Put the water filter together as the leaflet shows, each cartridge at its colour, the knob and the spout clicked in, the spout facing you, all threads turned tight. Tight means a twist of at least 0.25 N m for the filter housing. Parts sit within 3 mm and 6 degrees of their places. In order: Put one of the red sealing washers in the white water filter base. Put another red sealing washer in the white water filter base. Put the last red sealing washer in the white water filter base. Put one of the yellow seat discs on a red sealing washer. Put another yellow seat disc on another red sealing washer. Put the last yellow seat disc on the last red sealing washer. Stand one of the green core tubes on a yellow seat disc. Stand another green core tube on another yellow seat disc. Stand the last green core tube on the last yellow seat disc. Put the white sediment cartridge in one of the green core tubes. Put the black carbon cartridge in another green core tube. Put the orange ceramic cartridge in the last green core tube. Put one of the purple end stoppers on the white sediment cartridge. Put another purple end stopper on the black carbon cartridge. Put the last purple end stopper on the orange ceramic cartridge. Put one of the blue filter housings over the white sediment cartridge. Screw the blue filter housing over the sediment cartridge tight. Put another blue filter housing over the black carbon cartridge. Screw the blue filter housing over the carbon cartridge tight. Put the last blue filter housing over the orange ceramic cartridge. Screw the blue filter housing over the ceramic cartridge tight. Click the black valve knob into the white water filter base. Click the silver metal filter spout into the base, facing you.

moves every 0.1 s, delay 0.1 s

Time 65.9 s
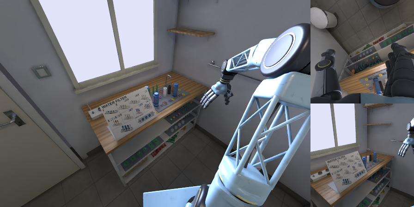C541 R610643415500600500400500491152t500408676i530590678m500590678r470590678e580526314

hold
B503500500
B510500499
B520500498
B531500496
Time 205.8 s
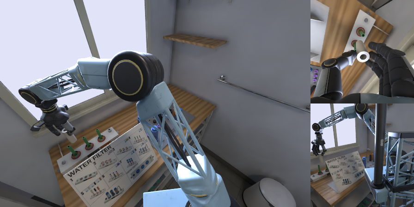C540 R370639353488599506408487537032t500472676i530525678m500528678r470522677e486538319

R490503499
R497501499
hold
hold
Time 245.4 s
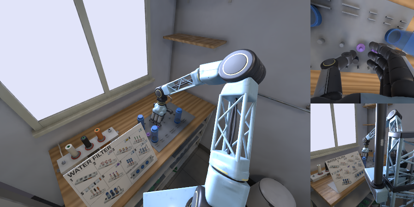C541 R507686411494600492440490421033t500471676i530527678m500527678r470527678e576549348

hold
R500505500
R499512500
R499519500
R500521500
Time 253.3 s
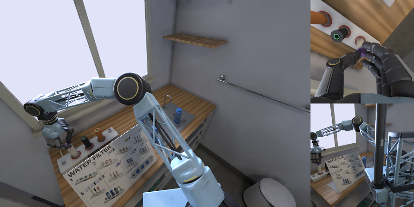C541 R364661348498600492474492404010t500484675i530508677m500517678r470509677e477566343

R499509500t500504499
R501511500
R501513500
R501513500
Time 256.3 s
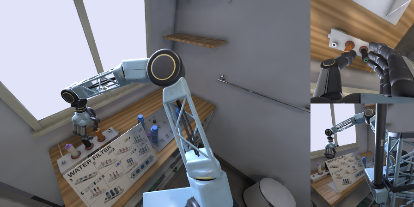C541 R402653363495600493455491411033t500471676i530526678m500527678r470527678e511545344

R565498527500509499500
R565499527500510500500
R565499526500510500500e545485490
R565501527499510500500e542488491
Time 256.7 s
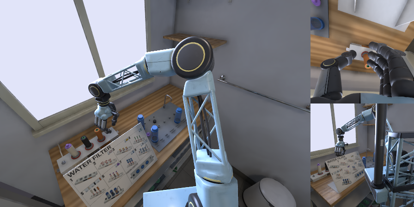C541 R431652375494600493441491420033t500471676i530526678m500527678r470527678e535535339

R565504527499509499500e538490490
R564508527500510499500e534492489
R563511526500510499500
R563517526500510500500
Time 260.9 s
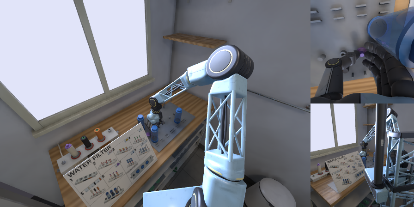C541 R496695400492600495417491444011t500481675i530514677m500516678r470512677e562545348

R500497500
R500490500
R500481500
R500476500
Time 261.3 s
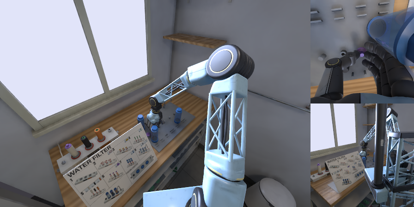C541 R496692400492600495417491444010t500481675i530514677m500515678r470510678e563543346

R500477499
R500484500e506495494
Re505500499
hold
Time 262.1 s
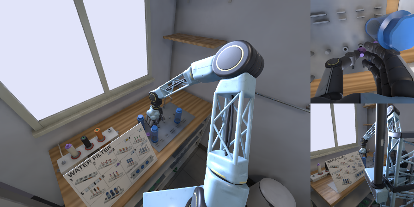C541 R496684400492600495417491444010t500481675i530514677m500515678r470510677e565540343

R500488500
R498477499500499500500t500502500
R494469498
R485462495500499500500r500501500
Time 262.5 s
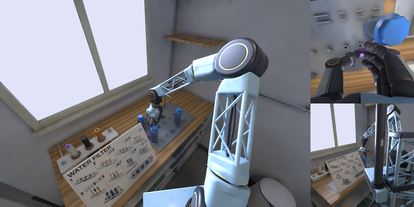C541 R495676399492600495418491444010t500481676i530514677m500515678r470510677e565537339

R474458492499499500500
R461458488499497500500
R453461485500496500500
R446465483500496500500
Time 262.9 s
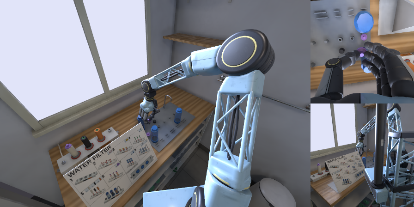C541 R481660395492600495420491441010t500481676i530513677m500515678r470511678e559531332

R442469482500497500500
R439475481499496500500
R438481480499496500500
R437487480499496500500
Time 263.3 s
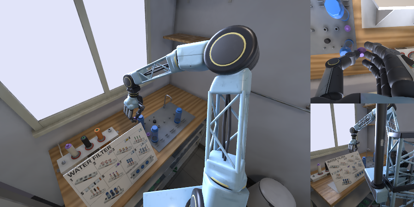C541 R460650389493600494423491437010t500481676i530513677m500515678r470511678e550530332

R436492480500495501500
R435496480500495501500e464514516
R435499480500495501500e461516516
R435502480500496500500e458518515
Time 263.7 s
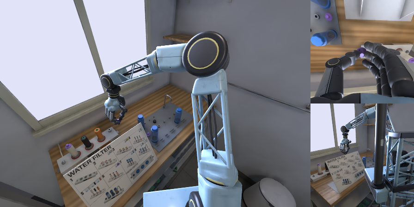C540 R433646381493600493427490432010t500481676i530513677m500515678r470511678e536534337

R435504479500496500500
R435505478500496501500
R435508479500496501500
R437510480501495501500
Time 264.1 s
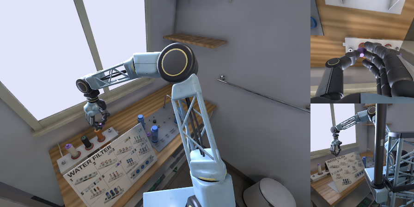C541 R407648373494600492431490428010t500481676i530513677m500515678r470511678e517542343

R439513481501496501500
R447514483500496501500
R458514486500497501500
R473512492
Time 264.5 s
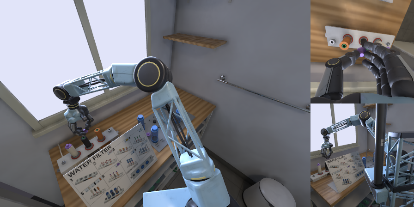C541 R383653366494599491435490424010t500481676i530513677m500515678r470511678e497553345

R485509495
hold
hold
R500499500
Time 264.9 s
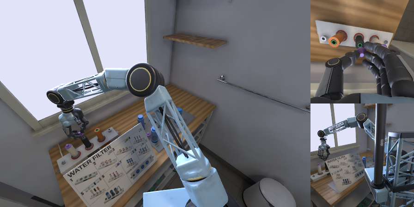C541 R377656364494599492436490424010t500481676i530513677m500515678r470511678e490557345

hold
R501501499t500504499r500499500
R507504497501499499500t500505498i500499500r500498499
R511506495502499499500m500495498e506496500
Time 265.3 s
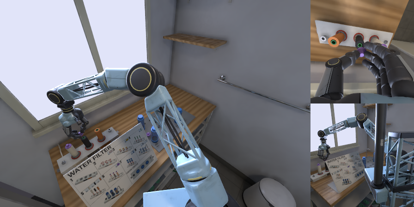C541 R378657364494600492436490424010t500482676i530513677m500515679r470510677e490557345

R509507495t500505498
R505506498r500499500
R501506501m500494498
R499507501500500499500
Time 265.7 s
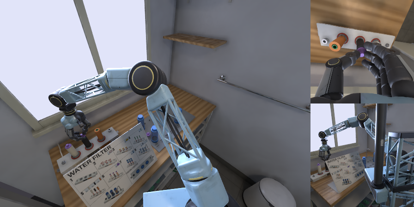C541 R380659363495600494437492423010t500482675i530513677m500515678r470509677e492556345

R498507501
R498507501
R499508500
R501511499
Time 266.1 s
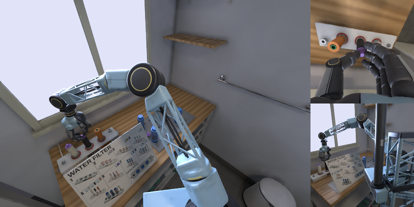C541 R380662363496600494437492423010t500482675i530513677m500515678r470509677e490558345

R501513499
R501513500
R501511500
R500507500
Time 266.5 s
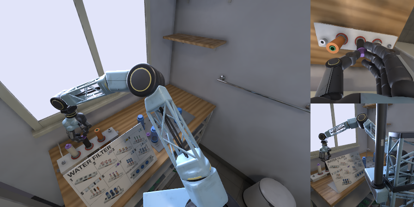C540 R380664363495600494437492423009t500483675i530513677m500516678r470509677e490558346

R500504499
R500501499
hold
hold
R500500500t500503499m500496499
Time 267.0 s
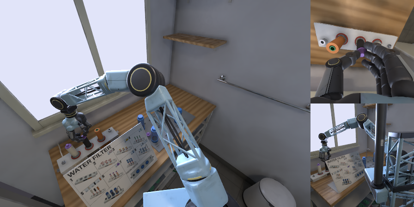C541 R380664363495600494437492423009t500483675i530513677m500515678r470509677e490558346

Rt500501500m500499500
R500499499t500499500m500501500
Ri500501500r500501500
R500499500t500499500i500502500m500501500r500502500
R501498500500501500500t500499500
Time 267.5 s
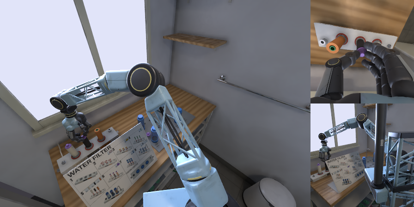C541 R380663363496600494437492423012t500481675i530513677m500517679r470509677e490558346

R503495502500503500500t500497500i500504500m500503500r500504500
R507490504500506501500t500493500i500508501m500506500r500510501
R517485511501515501500t500489500i500511501m500509499r500515501
R529481517501525501500t500492501i500510501r500513501
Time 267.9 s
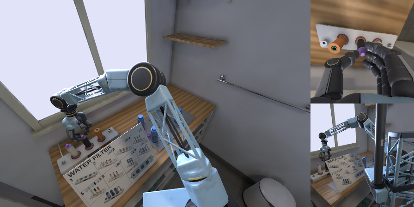C541 R381662364495600494433492426017t500479675i530517677m500519679r470513677e491556345

R542479524501537501500t500495500
R551479528501545501500t500498500r500504500
R558482530502550501500
R560485528503552500500
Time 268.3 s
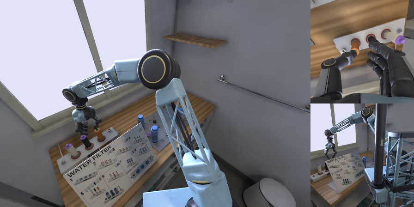C541 R396654372492600499407492464032t500471676i530526678m500526678r470526678e503543338

R561489525503553500500e525468467
R561492522502553499500
R563496520502554499500
R563499518502554498500
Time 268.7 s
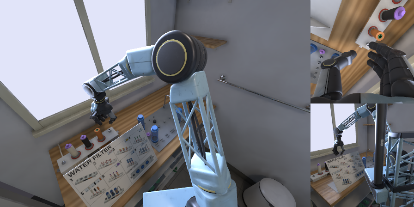C541 R421649383493599508407491537032t500471676i530527678m500527678r470527678e514529325

R563502514502553497500
R564505511501553497500
R565509508501553497500
R565512506501553496500
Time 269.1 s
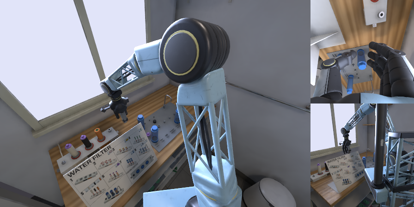C541 R451650389505599511467491594032t500471676i530527678m500527678r470527678e519522312

R563516504500551496500
R559520502500547496500
R550527500500539497500
R538533499500529498500
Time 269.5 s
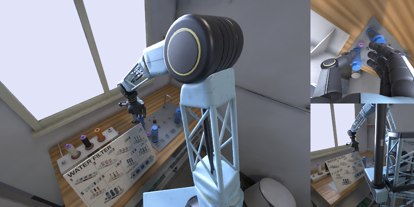C541 R476657390515599505535491593032t500471676i530527678m500527678r470527678e520521311

R522540500499517498500e495511521
R510544500499508499500e491514526
R503544500500503499500e489516525
R500540499e488515521
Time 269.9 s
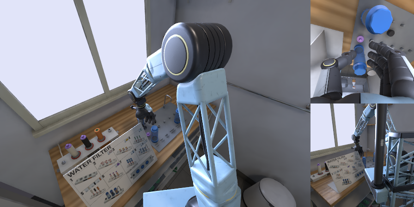C541 R484671389517599500554491584032t500471676i530527678m500527678r470527678e518525318

R500530499e490512515
R500520500
R500510500
hold
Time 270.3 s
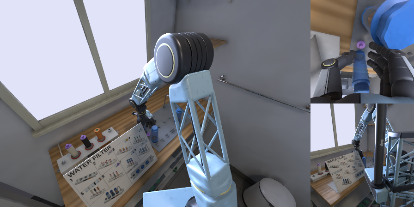C541 R484684389517598500555490583032t500471676i530527678m500527678r470527678e514530325

hold
hold
R500505500
R500512501
R499519501
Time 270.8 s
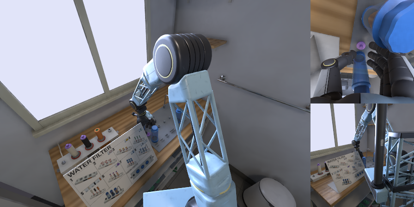C541 R484686389517599500555490583032t500471676i530527678m500527678r470527678e513530326

R499521501
R499517500
R500510500
R500504500
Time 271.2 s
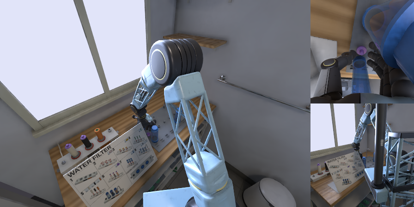C541 R484694390517599500555490583032t500471676i530527678m500527678r470527678e511534330

hold
hold
hold
Rt500501500i500498500m500499500r500499500
Rt500504500i500495500m500496500r500495500
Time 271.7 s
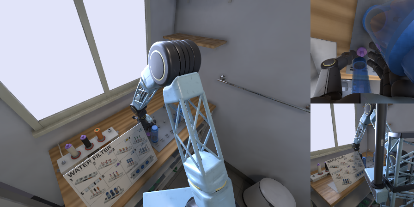C541 R484695390517599500555490583032t500471676i530527678m500527678r470527678e510535331

Ri500495500
Rt500504500i500495500m500496500r500495500
Rt500504500i500495500m500496500r500495500
Rt500504500i500495500m500496500r500495500
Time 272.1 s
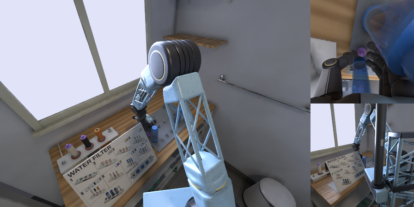C541 R484695390517599500555490583025t500475676i530521678m500523678r470522678e510535331

Rt500504500i500494500m500496500r500495500
Rt500504500i500494500m500496500r500495500
Rt500504500i500495500m500496500r500495500
Rt500504500m500496500r500496500
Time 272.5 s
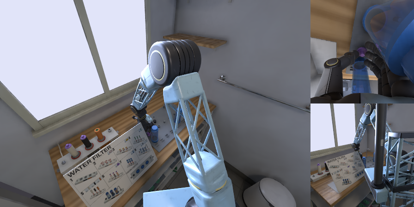C541 R484695390517599500555490583015t500479676i530514678m500518678r470515678e510535331

Rt500504500m500499500
Rt500504500m500501500
Rt500501500i500499500m500499500
Rt500502499i500497499m500497499r500498499
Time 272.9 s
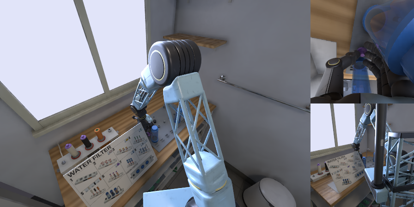C541 R484695390517599500555490583012t500482676i530513678m500518678r470513678e510535331

R501500500
R501498500t500503498i500497499m500496499
R500494500t500503499
R500485500r500499500
